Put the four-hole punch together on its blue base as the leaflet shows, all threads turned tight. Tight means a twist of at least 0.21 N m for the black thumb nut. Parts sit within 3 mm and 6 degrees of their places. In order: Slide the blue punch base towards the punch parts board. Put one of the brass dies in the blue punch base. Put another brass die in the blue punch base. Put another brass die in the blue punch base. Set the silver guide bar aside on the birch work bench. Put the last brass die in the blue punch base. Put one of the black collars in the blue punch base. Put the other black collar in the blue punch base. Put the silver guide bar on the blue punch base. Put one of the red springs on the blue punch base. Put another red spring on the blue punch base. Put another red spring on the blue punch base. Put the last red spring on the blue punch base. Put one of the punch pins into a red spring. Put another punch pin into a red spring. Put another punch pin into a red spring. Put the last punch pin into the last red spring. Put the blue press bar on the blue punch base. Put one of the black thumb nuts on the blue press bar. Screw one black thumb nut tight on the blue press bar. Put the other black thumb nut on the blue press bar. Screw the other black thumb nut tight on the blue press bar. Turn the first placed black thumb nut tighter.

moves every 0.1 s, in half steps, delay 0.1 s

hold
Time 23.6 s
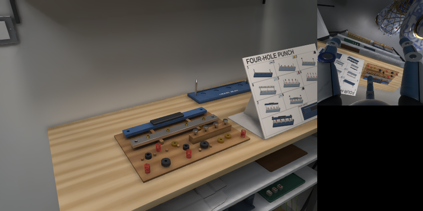C526 R631535363499600499405499468142t500418647i571541647m429541647e593472292

E504508
E512524
E519537
E519535
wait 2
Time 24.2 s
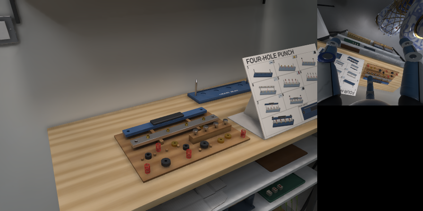C526 R631535363499600499405499468142t500418647i571541647m429541647e593472292

hold
hold
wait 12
R500494500
R500480500e500482500
R500464500e500464500
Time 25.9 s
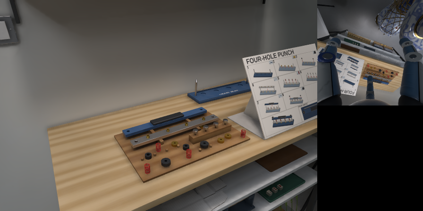C526 R631535363499600499405499468142t500418647i571541647m429541647e593472292

R500454500e500456500
R500450500e500458500
R500454500e500458500
R500456500e498458502
R500464500e498458500
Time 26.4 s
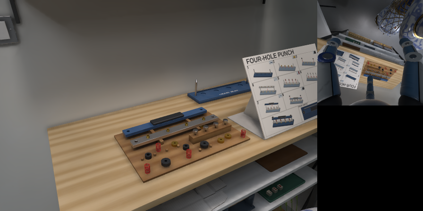C526 R631523363499600499405499468142t500418647i571541647m429541647e593461292

R500478500e500464500
hold
hold
hold
hold
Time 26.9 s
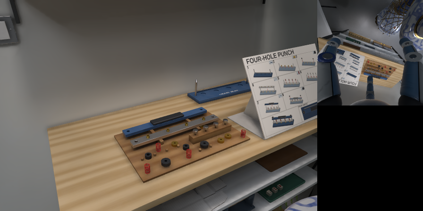C526 R631518363499600499405499468142t500418647i571541647m429541647e593455292

hold
B502499501
B507496503
B515493505
B522489508
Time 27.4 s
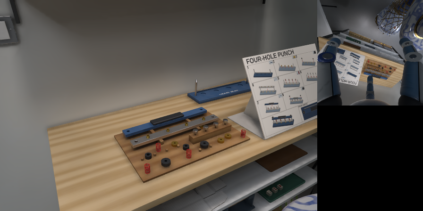C526 R631518365499600499405499468142t500418647i571541647m429541647e593455293

B529485511
B535483513
B540481515
B543478517
B546477517
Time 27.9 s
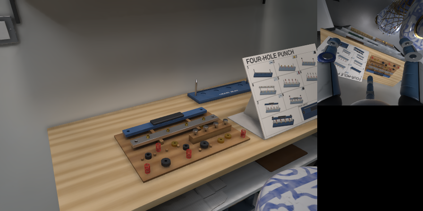C526 R629518384499600499407499464142t500418647i571541647m429541647e595455312

B547477517
B545478517
B543479517
B540480515
B534483512
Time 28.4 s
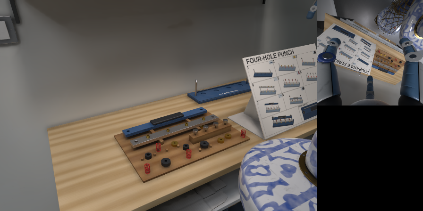C526 R625518417500600499410499457142t500418647i571541647m429541647e596455339

B528486510
B522489508
B514493506
hold
hold
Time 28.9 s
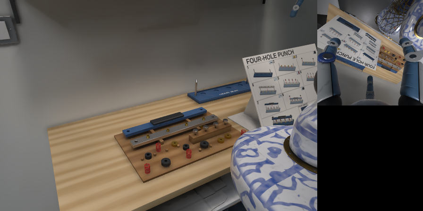C526 R622518431500600499411499455142t500418647i571541647m429541647e595455355

hold
hold
R489510500500506500500t500502500i498499500m502499500
R475518497500512500500t500508500i493496500m507496500
R465528497500516500500t500512500i490494500m510494500
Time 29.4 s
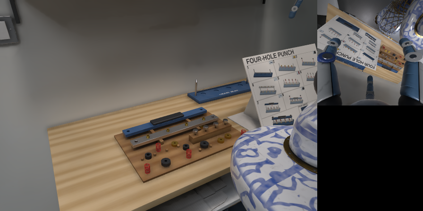C526 R621519431500600499410499457142t500419647i569540647m431540647e596455354

R456536498500522500500t500511500i491495500m509495500
R448544497502526501500t500508500i491495500m509495500
R444546496501528503500t500506500i491495500m509495500
R442548495499528502500t500505500i491495500m509495500
R442548495500528500500t500505500i491495500m509495500
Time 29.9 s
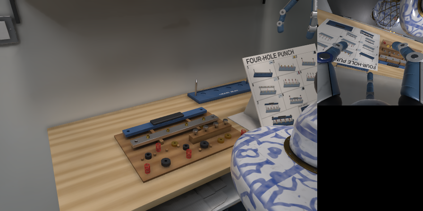C526 R607530429500600499402500479112t500435647i554532647m446532647e599455350

R442548495502528501500t500507500i491495500m509495500
R442548495501528503500t500508500i491494500m509494500
R441550497499528502500t500508500i491494500m509494500
R441550497499528502500t500508500i490494500m510494500
R442548495502528501500t500508500i490494500m510494500
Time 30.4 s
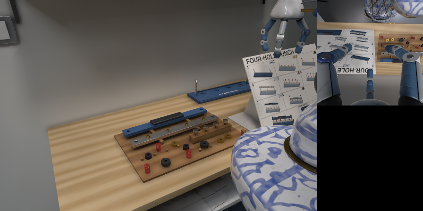C526 R591544428500600499400500506084t500445647i541524647m459524647e596455352

R442548495502530501500t500508500i490495500m510495500
R441550497501530503500t500509500i495497500m505497500
R441550497499528502500t500512500i496498500m504498500
R442548495500528500500t500502499i496498499m504498499
R442548495502528501500t500510497i486492495m514492495
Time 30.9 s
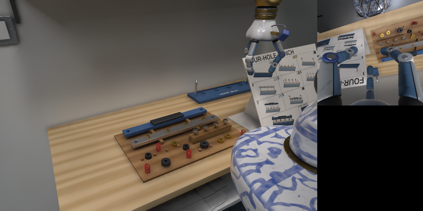C526 R575558427500600499406501533059t500460647i531518647m469518647e588454357

R444550496501528503500t500504500i500500499m500500499
R444550496501528503500t500507499i494497498m506497498
R441550497502528501500t500501501i507504502m493504502
R442550495500528500500
R444550496499528502500t500499501
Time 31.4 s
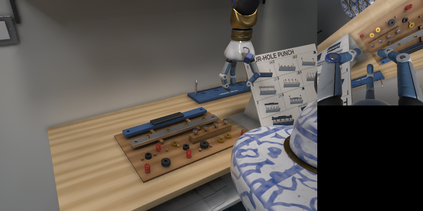C526 R561570426501600500416500555045t500466646i525515645m475515645e575456365

R444552496501528503500
R444552496501528503500
R444550496499528502500
R444552496499528502500e437528519
R446554496502528501500
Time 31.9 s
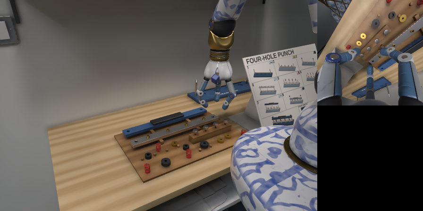C526 R545586424501600499436501577054t500465647i530518646m470518646e560462372

R450550496502526501500
R458546497501524503500
R475538499501516503500
R487532499499508502500
R496518500
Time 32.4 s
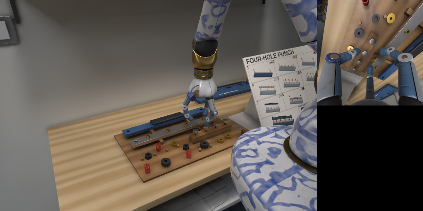C526 R534599423501600500453501589054t500465647i530518646m470518646e545470376

hold
hold
hold
R503512499
R504524500
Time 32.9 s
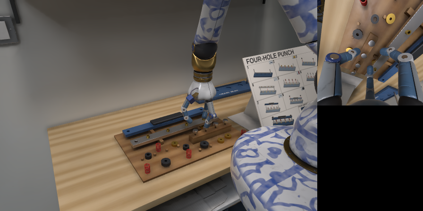C526 R534600423500600500454500589054t500465647i530518646m470518646e544471378

R504528500
R503528497
R503530499502500501500
R503532499
R502528501
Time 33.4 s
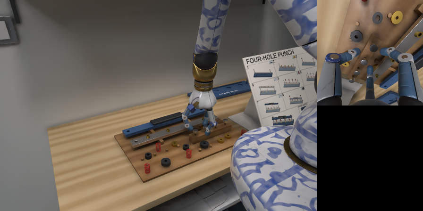C526 R535609423500600500454500589054t500465647i530518646m470518646e542475383

R500520500
R500510500
hold
R500500500
Rt500503500i498499500m502499500
Rt500505500i496498500m504498500
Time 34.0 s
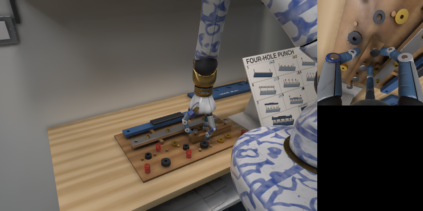C526 R535612423500600500454500589054t500465647i530518646m470518646e541478386

Rt500505500
Rt500505500i496498500m504498500
Rt500505500i496498500m504498500
Rt500505500i496498500m504498500
Rt500500499i496498500m504498500
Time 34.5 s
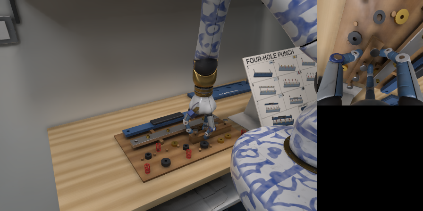C526 R535612423500600500454500589042t500472647i525515646m475515646e541478386

Rt500499499i496498500m504498500
Ri496497500m504497500
Ri496497500m504497500
Ri496497500m499500500
Ri496497500m499500500
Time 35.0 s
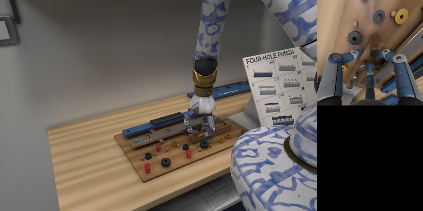C526 R535612423500600500454500589035t500470646i520512647m480512647e541478386

Rt500500501i495496500
Ri495496499
Ri494495499
Rt500500499i494495499
hold
Ri494494499
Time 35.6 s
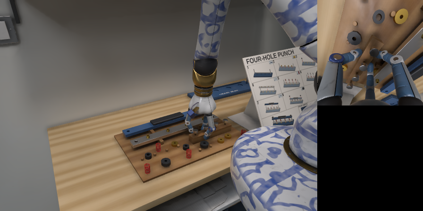C526 R535612423500600500454500589034t500470647i516511648m479513647e541478386

Ri494494499
Ri493493498
Ri493493498
Ri493492498
Ri493492498
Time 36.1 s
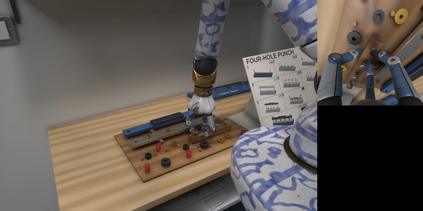C526 R534612423500600500454500589032t500469646i512511649m479513647e541478386

Ri496493497m501499500
Rt500510497i485487489m513492494
Rt500519493i475481480m523486487
Rt500525489i470477472m528484481
R505498493t500525488i478478478m518485486
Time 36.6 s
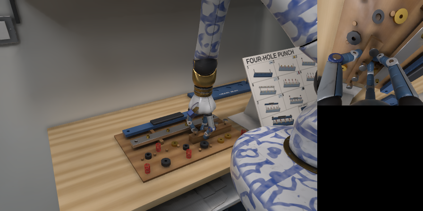C526 R534612423500600500454500589021t500471646i503510646m487510643e541478386

R504498489500496500500t500526488i480477480m515485489
R507498481500494500500i480476480
R508498473498494499500i481475480m515483489
R510498469498492499500
R510498468498492499500i482474479m516483487
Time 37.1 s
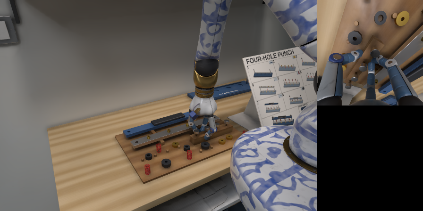C526 R535612421500600501451499587019t500472646i500510645m489510643e542477386

R510498468i483473480
R509498471
R506498479i485473481m516484488
R504498484500502500500
R502498490500510500500i487473481
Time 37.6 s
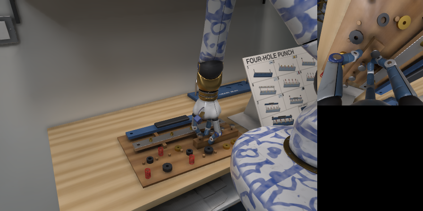C526 R537612415500600500448500585019t500472646i499509645m488509643e544475384

R501498496498518499500t500519492i487480486m513489492
R501498498498514499500t500507498i495493497m504496498
Rt500500499i500501500m499500500
R500498496500502500500t500499500m498500500
Rt500499500i501500499m498500500
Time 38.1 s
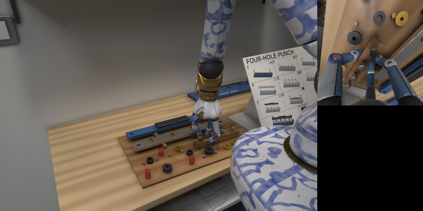C526 R537612415500600500456500590021t500471646i500510646m488510644e543475384

Rt500498500i502500499m498499500
Rt500494500i507501499m493501500
Rt500489500i520507500m484506501
Ri529511500m481507502
R500500500t500496500i532507499
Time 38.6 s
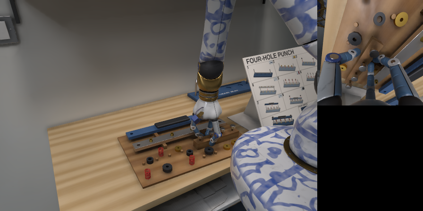C526 R537612414500600500456500590034t500464646i507514645m480513644e543475383

Rt500501500i516502500m495502501
Rt500503500i504498501m501500500
Rt500504501m502499501
Rt500504500
Rt500503500
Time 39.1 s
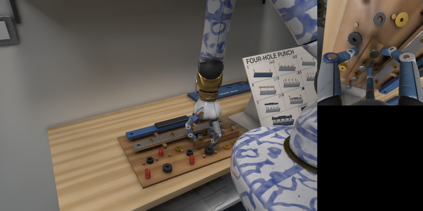C526 R537612414500600500456500590058t500462646i532519646m469518646e543475383

R500498500
R500484500
R499468502t500502500i499499500m503498499
R500454506502492501500t500508500i494496500m508496499
R500444517504484501500t500511500i491494500m511494499
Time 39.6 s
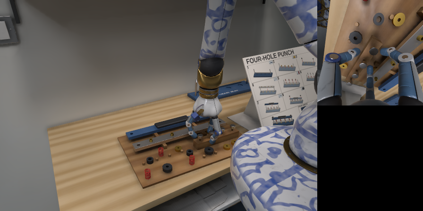C526 R537609414500600500456500590054t500465646i530518646m470517647e544473381

R501444543506472502500t500511500i490494500m510494500e523478479
R500448568506462502500t500512500i490494500m510494500
R499456587508458501500t500511500i490495500m509495500
R501462599511456500500t500502499i497498499m503498499
R499470603511454500500t500509496i487493494m513493494
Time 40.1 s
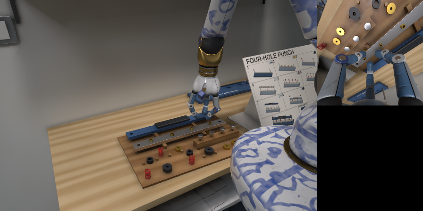C526 R537595428497600505433494574022t500482647i518510646m484509646e551468378

R497474604511454500500t500502500i497498500m502499500
R499476604513454501500
R499478604513454499500i502501502m498501502
R498482606513454499500t500509496i489494494m512493494
R498486606513454499500t500500501i500500501m499500501e508532552
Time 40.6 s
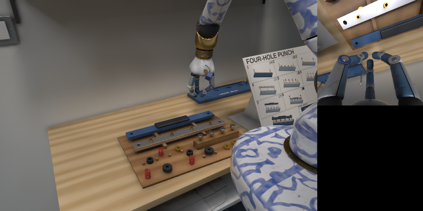C526 R536588457494599512408489538012t500486646i512507646m489507646e555472390

R498486606512454496500t500503498i496498498m504498498
R498488606510454495500t500496502i505503503m494504503
R498490606507454494500i503502502
R498492606507454494500t500497502
R497496604507456494500m498501501
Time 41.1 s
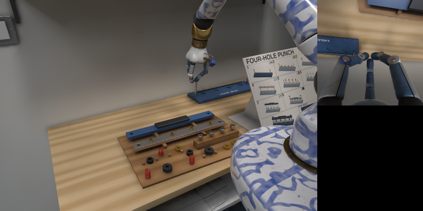C526 R535584486491598517400492494009t500488646i511506646m490506646e557483406

R496500595507460494500
R496504582507466494500
R496508567506472496500
R497518542503480499500
R498524521502490501500
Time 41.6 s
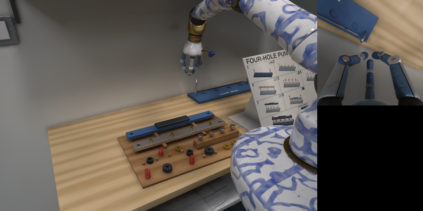C526 R534584510491598517409499460012t500486647i512507647m488507646e560505423

R499516508
hold
R500500500
hold
R500504500501498498500
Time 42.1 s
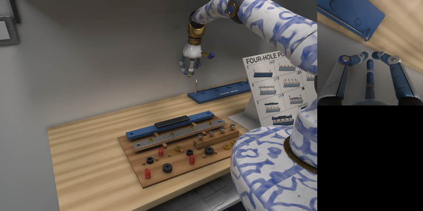C526 R534587513490598517410499456012t500486647i512507647m488507647e561510425

R496518499501496498500
R494534500500496500500
R496550500
R500560500
R500566500
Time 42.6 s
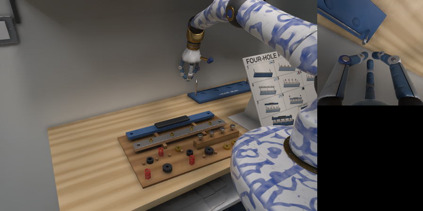C526 R533594513491598517412500453012t500486647i512507647m488507647e560514426

R500562500
R500548500
R503530497
R512514481
R521502463
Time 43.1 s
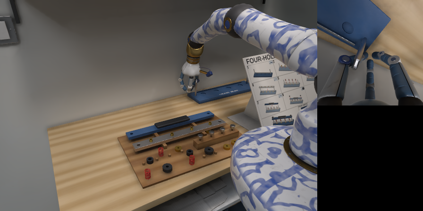C526 R534608513491598517412500453012t500486647i512507647m488507647e560520428

R522496455e497434475
R525498452e498442478
R526498454
R525498456t500501499
R524498455
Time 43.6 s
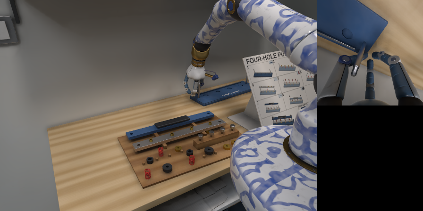C526 R538609504490598518412500452012t500486647i512507647m488507647e560507424

R524500454
R526500454
R524498460500508500500
R514496486496532505500
R503496514494558510500
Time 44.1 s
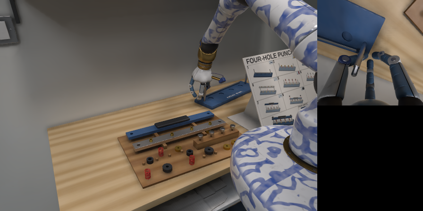C526 R544609494490598518412500453012t500486646i512507647m488507647e563497420

R503496525493572512500
R505496521495572513500
R508498518495572513500
R511498517493570512500
R513496516493570512500
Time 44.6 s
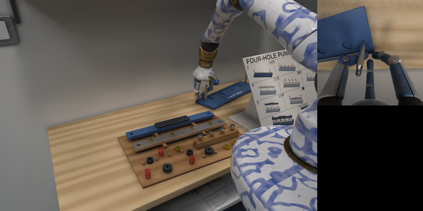C526 R545608498491598518402489513012t500486646i512507647m488507647e559501420

R514498514495570513500e487514501
R517500511494570515500e489512500
R518500509492568514500
R519500505493570512500
R516500502494566510500
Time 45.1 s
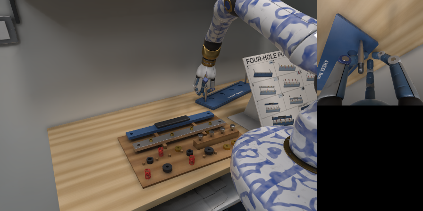C526 R549608502491598518428481567012t500486646i512507647m488507647e557505421

R494500493497540507500
R469500486
R456500481
R442500474t500499501
R430500469
